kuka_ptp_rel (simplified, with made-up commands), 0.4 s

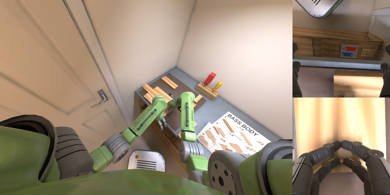R joints 3 -14 45 69 48 -102 74, 534 -153 55, 27 27 -92, 70 -71 0, 0, tips 18 -6 146, 18 7 146, -18 10 147, -18 -10 147. L joints -38 -21 64 58 45 -126 -51, 385 -41 75, 0 0 -100, 68 73 0, 126, tips 19 83 141, 18 -82 142, -18 -84 141, -18 83 141. Torso joints 824. Base. Camera 103 6 808, 55 5 -83, 10 -100 0

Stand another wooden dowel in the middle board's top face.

R: PTP_REL {A1 -0.06, A2 -0.71, A3 1.97, A4 0.67, A5 1.08, A6 -2.47, A7 1.75}
R: GRIP(12.7)
R: SET_thumb({thumb_x 0.0, thumb_y -6.6, thumb_z 0.5})
R: SET_index({index_x 0.0, index_y 6.2, index_z 0.1})
R: SET_middle({middle_x 0.0, middle_y 6.4, middle_z 1.0})
R: SET_ring({ring_x 0.0, ring_y -6.1, ring_z 0.9})
L: PTP_REL {A1 -0.04, A2 -0.08, A3 0.04, A4 0.07, A5 -0.01, A6 0.00, A7 0.04}
L: GRIP(118.6)
L: SET_thumb({thumb_x 0.0, thumb_y -6.3, thumb_z 0.9})
L: SET_index({index_x 0.0, index_y 11.8, index_z 1.0})
L: SET_middle({middle_x 0.0, middle_y 12.1, middle_z 2.6})
L: SET_ring({ring_x 0.0, ring_y -10.2, ring_z 1.8})
